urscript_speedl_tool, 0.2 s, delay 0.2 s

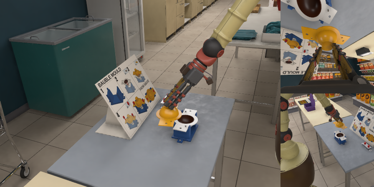R 90 544 1005, -63 77 -6, 9 0 -100, 38. Camera 746, -3 45 89, 100 6 0

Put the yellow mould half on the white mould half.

speedl(in_tool([0.150, -0.100, -0.053, 0.23, 0.00, 0.24]), a=5)
rq_move(201)
